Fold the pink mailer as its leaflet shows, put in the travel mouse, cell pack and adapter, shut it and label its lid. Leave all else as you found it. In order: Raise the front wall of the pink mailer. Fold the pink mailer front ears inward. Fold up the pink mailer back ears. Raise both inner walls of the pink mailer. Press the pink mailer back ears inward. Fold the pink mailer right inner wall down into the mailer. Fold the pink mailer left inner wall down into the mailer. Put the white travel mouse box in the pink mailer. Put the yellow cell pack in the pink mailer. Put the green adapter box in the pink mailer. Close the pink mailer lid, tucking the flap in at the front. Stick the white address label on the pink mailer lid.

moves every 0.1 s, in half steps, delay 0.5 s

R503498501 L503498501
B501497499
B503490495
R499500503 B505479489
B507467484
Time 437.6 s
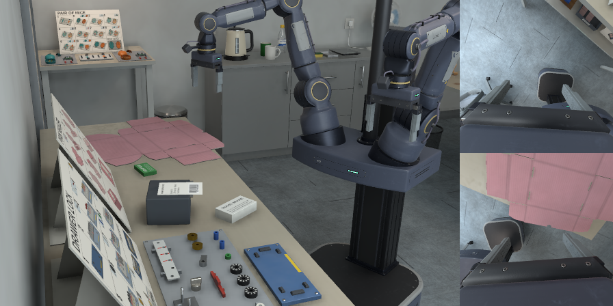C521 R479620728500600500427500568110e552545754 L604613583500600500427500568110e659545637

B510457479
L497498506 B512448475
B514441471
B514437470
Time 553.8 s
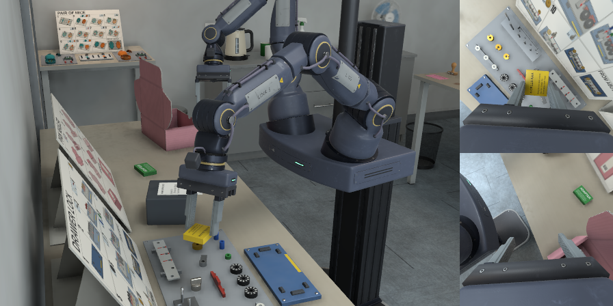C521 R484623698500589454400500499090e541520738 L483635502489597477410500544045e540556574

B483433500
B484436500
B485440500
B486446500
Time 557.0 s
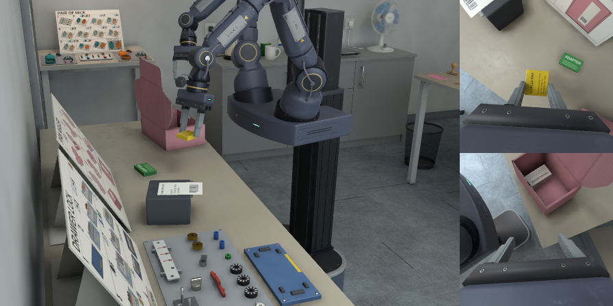C521 R459624784501589454400500499090e517520821 L470633644483596480422500562045e533527684

L473498613502516499500
L464498609500514500500
L451498607500514500500
L446500601501516502500
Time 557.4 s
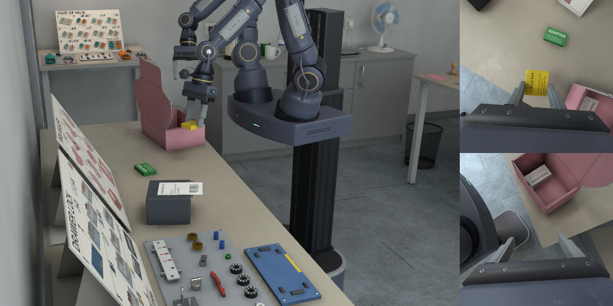C521 R459624784501589454400500499090e517520821 L471633667481596481429500570045e537523694

L439502597501516502500
L437504594501516502500
L434506596500514500500
L436512592500512500500
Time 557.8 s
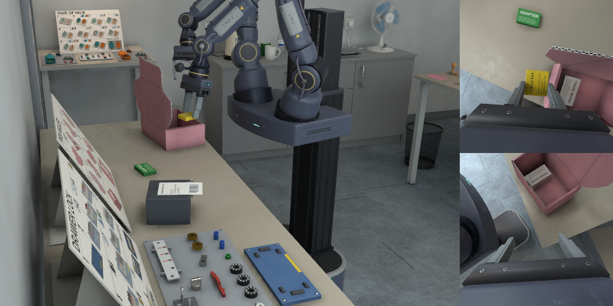C521 R459624784501589454400500499090e517520821 L466633690480597483437500577045e535523704

L441526587
L451536573
L470528546
L488512520
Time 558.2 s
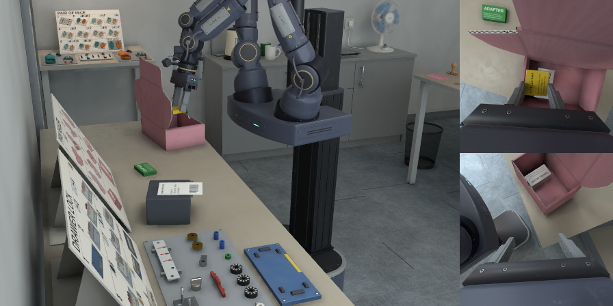C521 R458624784501589454400500499090e517520821 L452634713478597486447500584045e524529715

L497502504
hold
L502498499
hold
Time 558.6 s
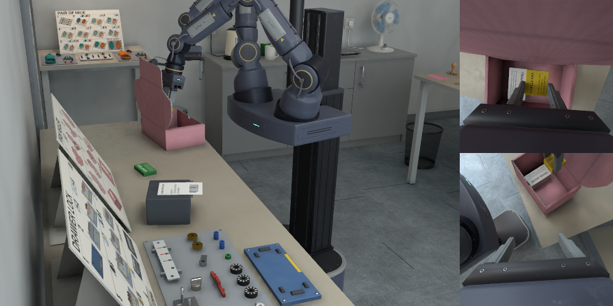C521 R458624784501589454400500499090e517520821 L441639728478597487450501586045e516536723

hold
hold
L504498498
L505500497
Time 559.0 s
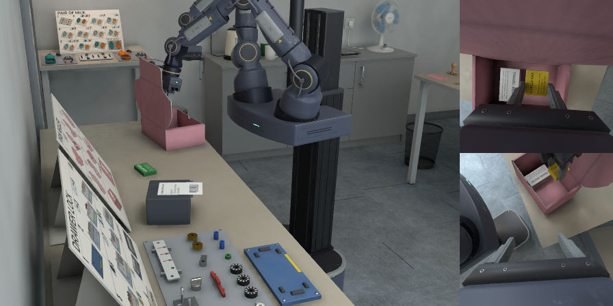C521 R458624784501589454400500499090e517520821 L439640731478597487450500587045e514538725

hold
L504498498
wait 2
L493524499
L484550500
L486566499
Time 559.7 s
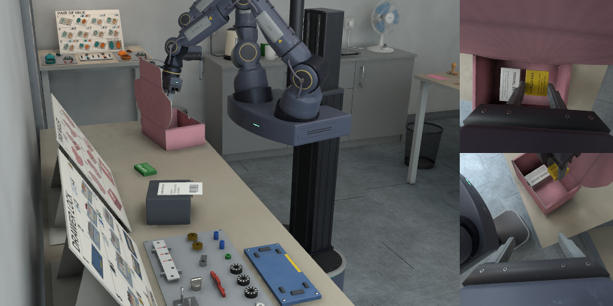C521 R458624784501589454400500499090e517520821 L439641730478597487450500587045e514537725

L491564496
L495564496
L495562496
L498544496
L502526499
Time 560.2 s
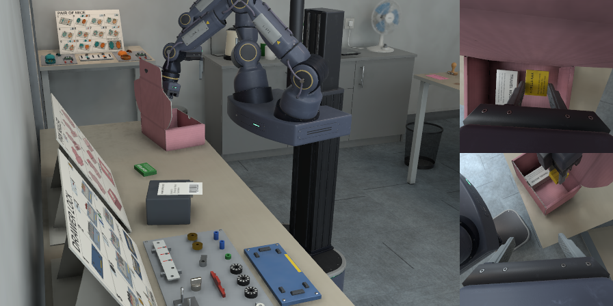C521 R458624784501589454400500499090e517520821 L437649730478597487450501586045e509543726

L503512501
L504512500501500502510
L502506499501500502507
L504502498500500500500
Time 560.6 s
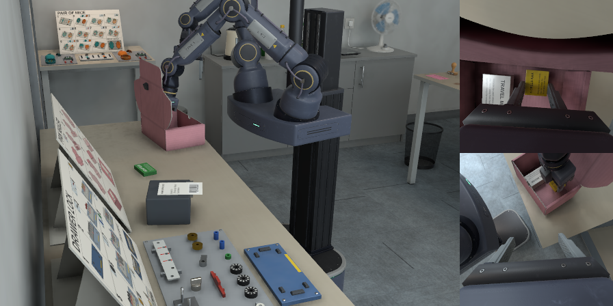C521 R458624784501589454400500499090e517520821 L435661730478597487450500586045e504550728

hold
hold
L502498499
hold
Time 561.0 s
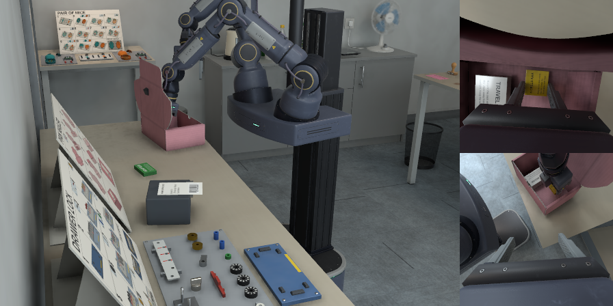C521 R458624784501589454400500499090e517520821 L436664730477597487450500587045e503551728

hold
L502478499
L503452501
L513420507
L525404512
L521400509
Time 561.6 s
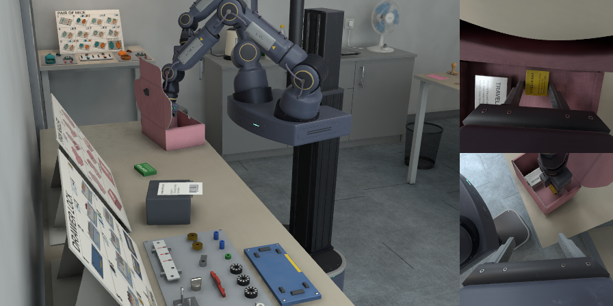C521 R458624784501589454400500499090e517520821 L436664730478597487450500587052e503551728

L513410499
L514424483
L526438468500502500500
L541460450499510498500
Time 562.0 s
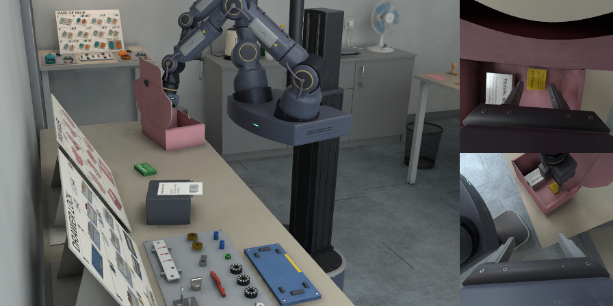C521 R458624784501589454400500499090e517520821 L438650731477597487450500587052e510543727

L550484438498518496500
L554498432499528494500
L553500430499534494503
L554500432498536492500
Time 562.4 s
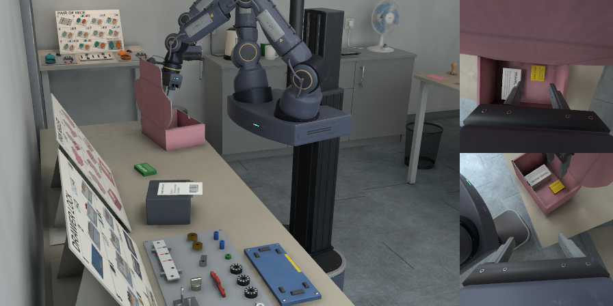C521 R458624784501589454400500499090e517520821 L440636729477597487450500587052e516536724

L557498433498538492505
L555498433498538492500
L554498432499538494500
L554500432499538494500
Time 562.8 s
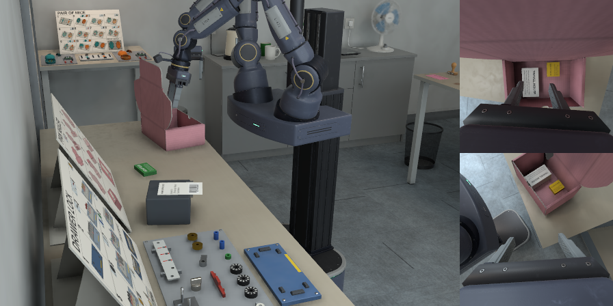C521 R458624784501589454400500499090e517520821 L451632715478597491467502594052e525528710

L555500429498538492504
L552500428498538492500
L545500428498536492500
L535500422498536492500
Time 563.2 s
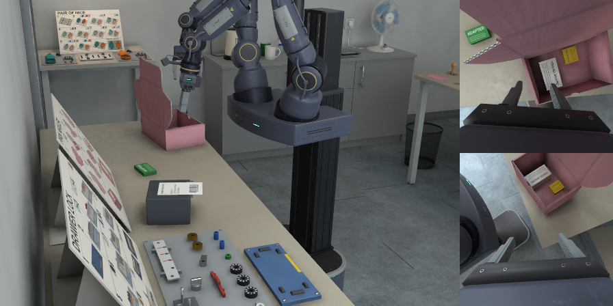C521 R458624784501589454400500499090e517520821 L460632703481598494490504599057e530525699

L522500420498538492504
L503500418499538494500
L485500424497538495500
L463502432496538493500
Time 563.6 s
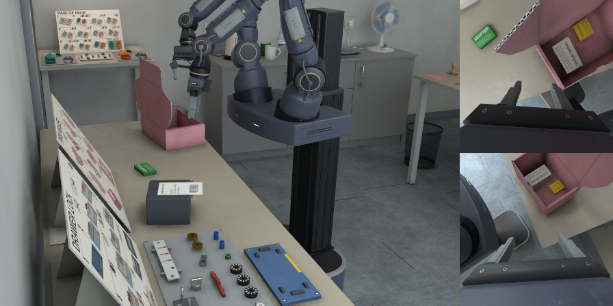C521 R459624784501589454400500499090e517520821 L471632689485599498517505598061e538524687

L445502441498538492503
L433506452498538492500
L430508456497538495500
L430516461497538495500
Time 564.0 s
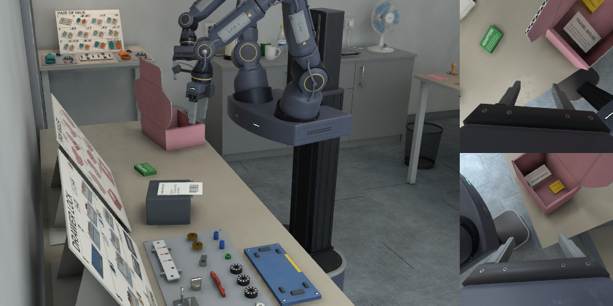C521 R459624784501589454400500499090e517520821 L473633671490599500545504589065e541527675

L433522461497536495500
L435534465497532495500
L440544465498526496503
L446556468499514498500
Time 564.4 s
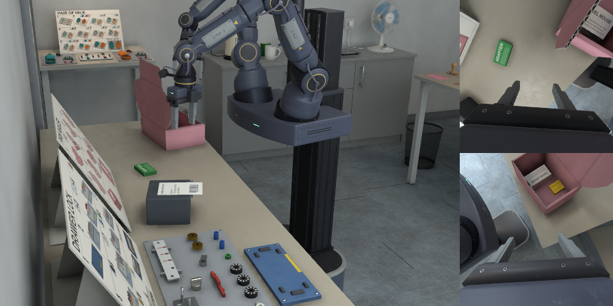C521 R458624784501589454400500499090e517520821 L461634661495600501566502575068e532533670

L450560471
L456560474
L461556478
L476538486
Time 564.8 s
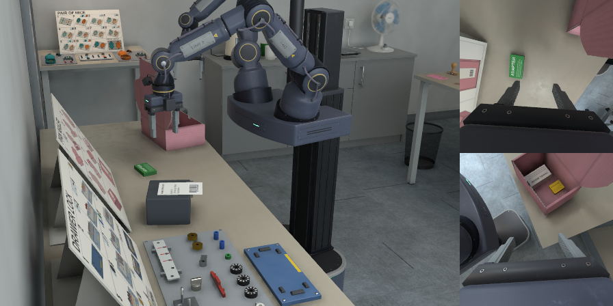C521 R459624784501589454400500499090e517520821 L448639653500600500582500557068e519545666

L489518492
hold
L500498500
hold
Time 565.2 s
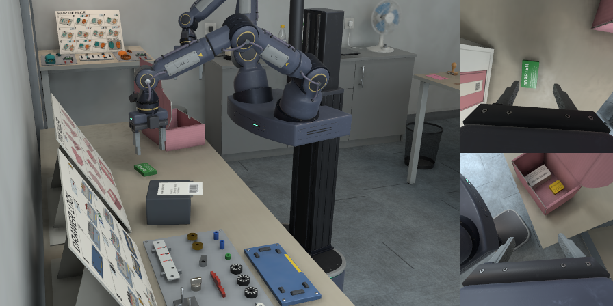C521 R459624784501589454400500499090e517520821 L437651647501600500584499554071e508560664

hold
hold
hold
hold
L501498502
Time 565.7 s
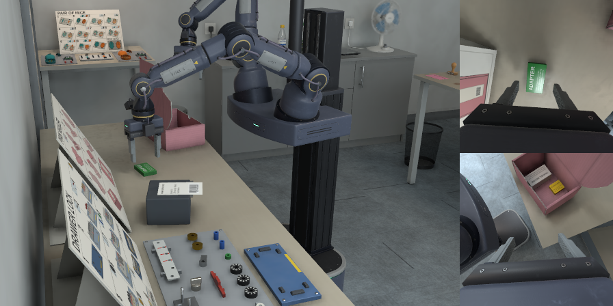C521 R459624784501589454400500499090e517520821 L435655646500600500584500554071e504566664

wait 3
L503518501500502500494
L502538504500502500490
L503550505500502500500
L500544504500502500500
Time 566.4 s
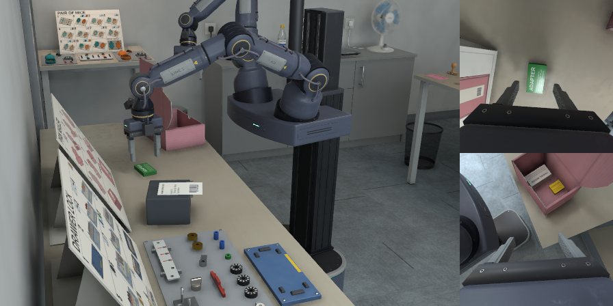C521 R459624784501589454400500499090e517520821 L434655646500600500584500554071e504566664

L502528504
hold
hold
L502496499500500500470
L502498499
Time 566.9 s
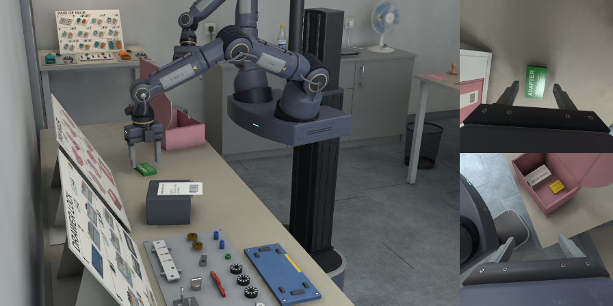C521 R458624784501589454400500499090e517520821 L434663647500600500585500553061e502570664

hold
hold
L503498501
L503488501
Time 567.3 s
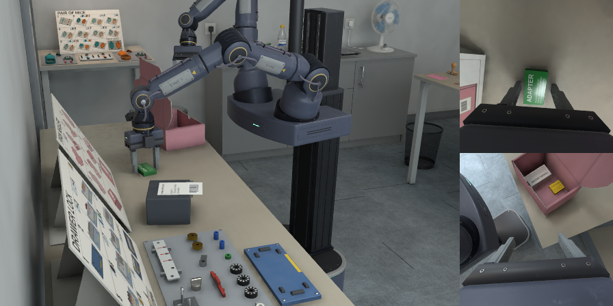C521 R459624784501589454400500499090e517520821 L434665647500600500585500553055e502571664

L503474501
L502452499
L503444501
L501456502
L503480501
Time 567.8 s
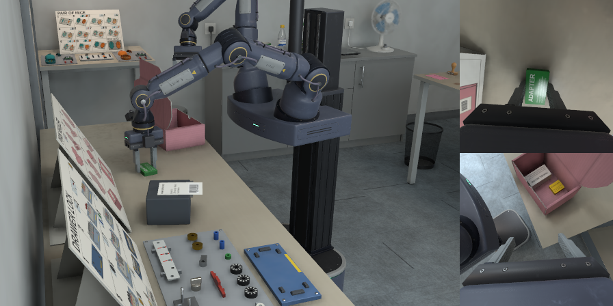C521 R459624784501589454400500499090e517520821 L434665647501600500585499553043e502571664

L502494499
hold
hold
hold
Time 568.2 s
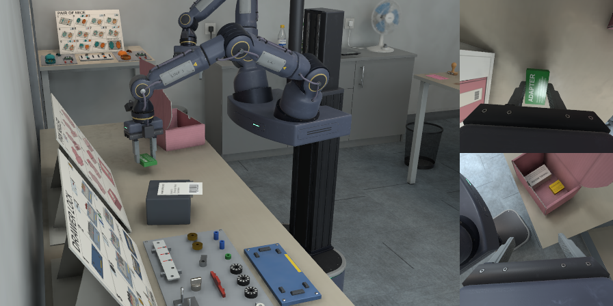C521 R459624784501589454400500499090e517520821 L434655647500600500585500553043e504566664

L509454504
L518414508
L538398520
L561420533500502500500
L580444543
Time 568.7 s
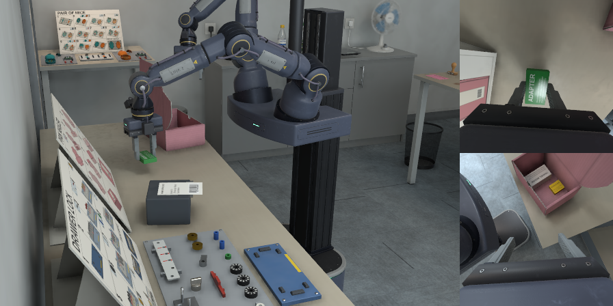C521 R459624784501589454400500499090e517520821 L434655647501600500585499553043e504566664

L593468549
L598482554
L600486557
L598492558502502499500
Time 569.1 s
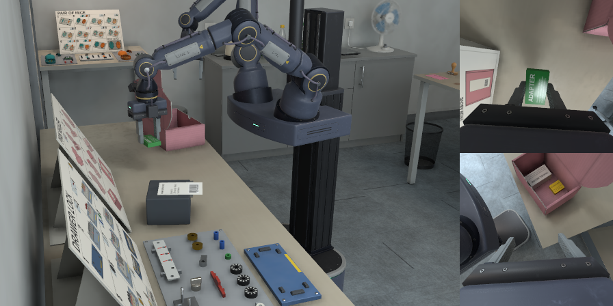C521 R459624784501589454400500499090e517520821 L441638650500600500585500553043e513551666

L594496563
L581498577
L558498589
L523500599
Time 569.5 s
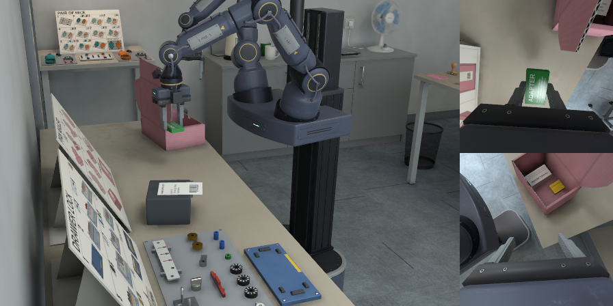C521 R459624784501589454400500499090e517520821 L458633660500600500585500552043e525539668

L492500607500502500500e476492543
L470500608
L459500604
L452500599
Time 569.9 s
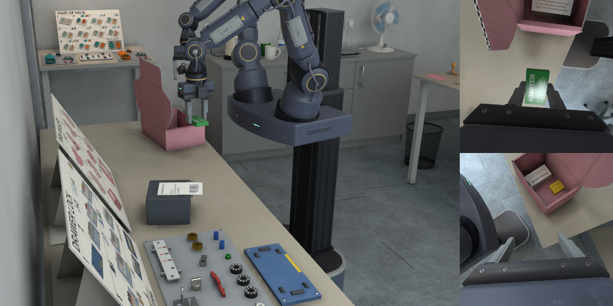C521 R459623784501589454400500499090e517520821 L475633673500600500586500552043e538530672

L446500598
L446502593500502500500
L444504594
L445508596
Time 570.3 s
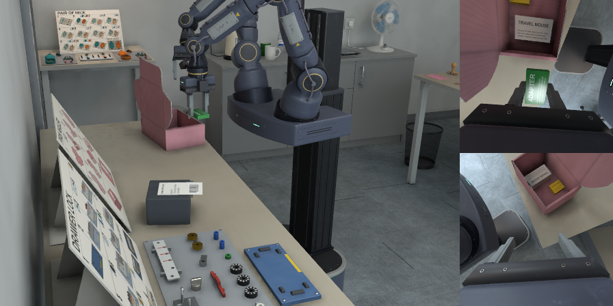C521 R458624784501589454400500499090e517520821 L471633697500600500586500551043e533528682

L446512593
L451526586
L458536573
L472530549
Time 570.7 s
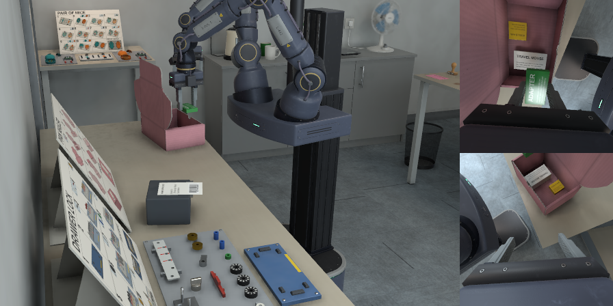C521 R458624784501589454400500499090e517520821 L460634717501600500586500550043e520532692

L488512520
L499500503
hold
hold
